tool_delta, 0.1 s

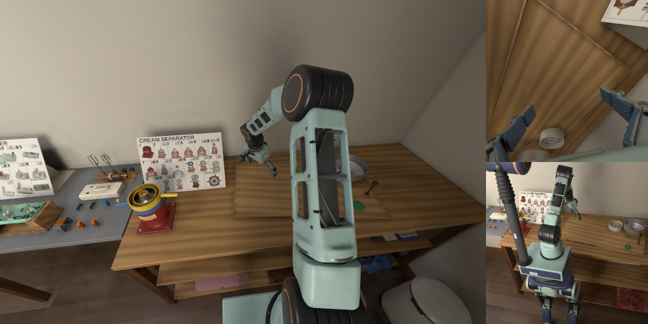R 92 611 620, 21 95 21, -71 0 70, 138. Base. Camera 761, 0 67 74, 100 0 0

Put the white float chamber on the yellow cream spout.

R456476523500498502500 B500500500
